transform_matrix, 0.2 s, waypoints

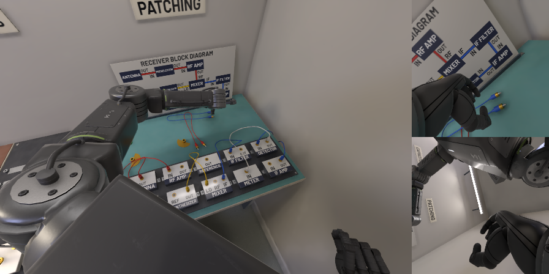R 278 -187 1086, 91 42 8, -24 35 91, 12, tips 14 22 90, 14 57 91, 5 36 63, -8 34 55, -18 33 50. L 626 286 924, 11 7 -99, -70 -70 -13, 12, tips 14 -22 90, 14 -57 91, 5 -37 62, -8 -34 56, -18 -33 50. Base. Head 29 53. Camera 118 36 1448, 53 29 -80, 48 -88 0
right matrix: -0.349 -0.240 0.906 0.278 0.840 0.349 0.416 -0.187 -0.416 0.906 0.080 1.086; gripper: 0.012; thumb: 0.014 0.022 0.090; index: 0.014 0.057 0.091; middle: 0.005 0.036 0.063; ring: -0.008 0.034 0.055; little: -0.018 0.033 0.050
left matrix: 0.706 -0.700 0.109 0.626 -0.708 -0.702 0.073 0.286 0.026 -0.129 -0.991 0.924; gripper: 0.012; thumb: 0.014 -0.022 0.090; index: 0.014 -0.057 0.091; middle: 0.005 -0.037 0.062; ring: -0.008 -0.034 0.056; little: -0.018 -0.033 0.050
base: 0.000 0.000 0.000
head: 0.498 0.926

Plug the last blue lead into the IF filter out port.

right matrix: -0.350 -0.241 0.905 0.277 0.840 0.348 0.417 -0.187 -0.415 0.906 0.081 1.086; thumb: 0.014 0.021 0.091; little: -0.018 0.033 0.049
left matrix: 0.812 -0.581 0.061 0.636 -0.584 -0.807 0.082 0.295 0.001 -0.102 -0.995 0.891; middle: 0.005 -0.037 0.063; little: -0.017 -0.033 0.050
